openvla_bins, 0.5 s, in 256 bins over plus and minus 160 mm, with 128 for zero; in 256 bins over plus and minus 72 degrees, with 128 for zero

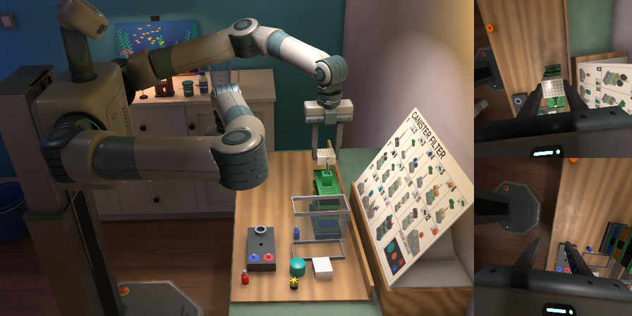R -15 62 1302, 5 85 52, 100 -3 -4, 63. L 260 -10 1307, 5 85 52, 100 -4 -3, 52. Base. Camera 1720, -5 -85 -52

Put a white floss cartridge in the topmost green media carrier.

128 128 128 128 128 128 126 129 149 137 128 128 128 101 128 128 128
